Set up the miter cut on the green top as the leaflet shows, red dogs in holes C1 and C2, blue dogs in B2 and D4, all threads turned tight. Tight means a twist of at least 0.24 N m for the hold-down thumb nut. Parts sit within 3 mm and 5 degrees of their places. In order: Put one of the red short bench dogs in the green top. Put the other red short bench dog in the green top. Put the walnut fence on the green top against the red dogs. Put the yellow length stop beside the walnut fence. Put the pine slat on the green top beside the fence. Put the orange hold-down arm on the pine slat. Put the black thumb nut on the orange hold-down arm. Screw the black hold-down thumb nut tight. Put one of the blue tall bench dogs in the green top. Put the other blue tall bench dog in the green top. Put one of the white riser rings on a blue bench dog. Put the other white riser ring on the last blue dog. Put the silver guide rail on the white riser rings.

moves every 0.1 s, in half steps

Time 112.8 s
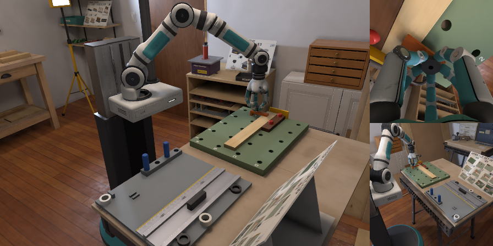C528 R587648572501600499447501585028t500477646i521492646m513517645r487516646l479492646e498535573

R493498499500604500500
R492498501499604502500
R492498501499604502500
R492498501500606500500
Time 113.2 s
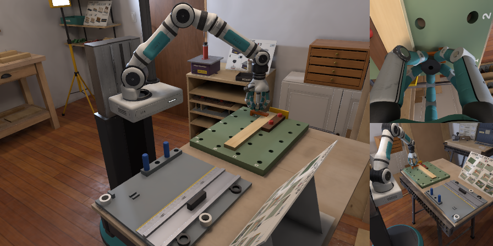C528 R588648572500600498521502598028t500477646i521493646m513517645r486516646l479492646e498535573

R490498503502608501500
R492498504502608501500
R492498504502608501500
R492498504502608501500
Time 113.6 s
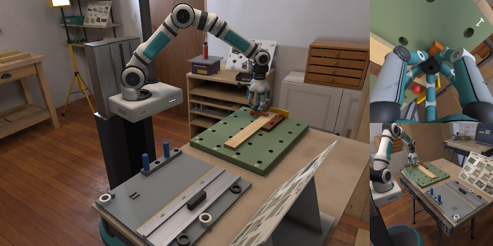C528 R588648572499600500585501552028t500477646i521493646m513517645r486516646l479492646e498535572

R492498504500608503500t499528481i465513473r522471475l538508472
R493498505500608503500
R493498505502608501500
R493498505503608500500t499528481m482469474r523470474
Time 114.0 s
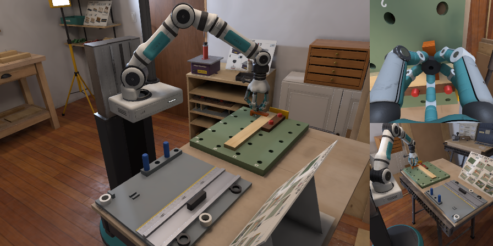C528 R588649572499600501594501465028t500478645i521493646m514517645r486517646l479493646e499535572

R495498506502608501500
R496498505502608501500
R496498505500606500500i465512473m480470474
R496498505501604498500
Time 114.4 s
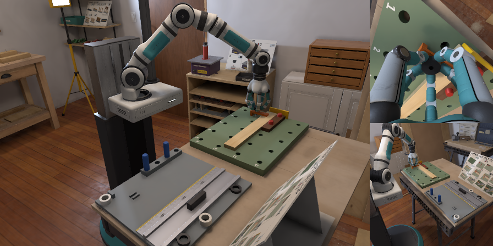C528 R588649572500600501540501408028t500478645i521493646m514517645r487517646l479493646e499535572

R496498505503604500500
R498498503503604500500
R498498503501602498500
R498498503501602498500
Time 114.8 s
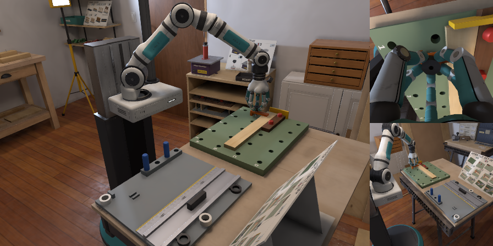C528 R587649572501600501465501406028t500478645i521493646m514517646r487517646l479493646e498535572

R498498503501604498500
R498498503501604498500
R499498502501598498500
R499498502501588498500
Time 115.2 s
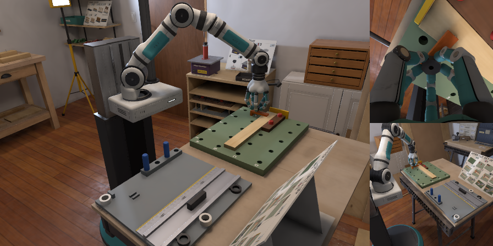C528 R587649572501600500415501448028t500477645i521493646m514517646r487517646l479493646e498535572

R497498500501568498500
R497498500500536500500
Rt499527483i466512475m480471475r521471475l537506473
Rt499521487i473510482m484477482r517477482l530503481
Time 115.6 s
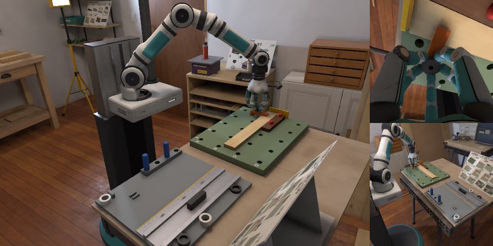C528 R587649572501600500403501477028t500477645i521493646m513518646r487517646l479493646e498535572

Rt499520489i474510484m485478484r516478484l529502483
Rt500513493i484506491m491486491r510486491l518502490
Rt500503499i497501499m499497499r502497499l504501499
R499498502500498497500t500500499i499500500m501500500r500501500l500501500
R497498500500494497500i500500499
R497500500500484500500t500500499i500500499m500499499r500500499l500500499
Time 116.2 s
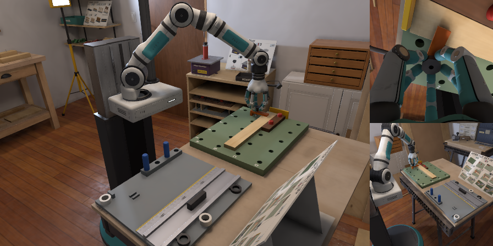C528 R587648572502600500403502475032t500475646i523492647m514519646r486519647l477493647e498534572

R497498500499462502500t500500499i500500499m501500499r500500499l500500499
R497498500499436502500t500498500i501499500m502501500r499502500l498499500
R497496500500414500500i502499500m502501500r499502500l498499500
R497496500500400500500t500498500
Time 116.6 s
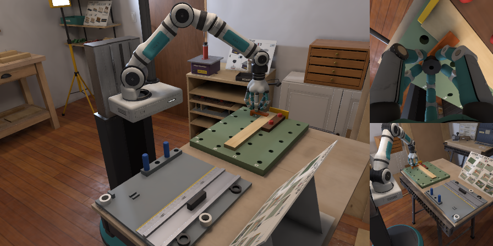C528 R587649572501600500424501435036t500473646i525492646m516520646r485520647l475492646e498535572

R496496502500396500500t500501500
R496496502499396502500t500501500i501500500m500501500r499502500l499500500
R497496500499396502500t500500501i501500500m500502500l499500500
R497496500500394500500r499502500l499500500
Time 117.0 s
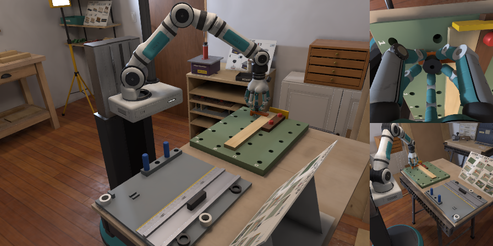C528 R587648572500600500492500400038t500474646i526491646m516522646r484522646l474491646e498535572

R497496500500394500500
R497496500500396500500t500499500i501500500l499500500
R497498500500396500500
R497498500500396500500t500499500
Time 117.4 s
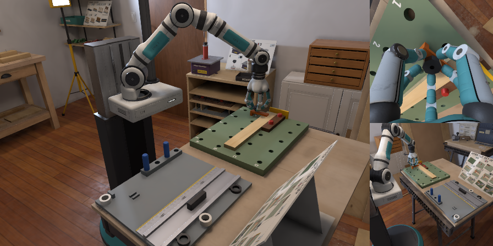C528 R587648572500600500558500418040t500472646i526491646m516522646r483523647l474491646e498535572

R497498500500396500500
R497498500500396500500
R497498500500396500500
R497498500500396500500
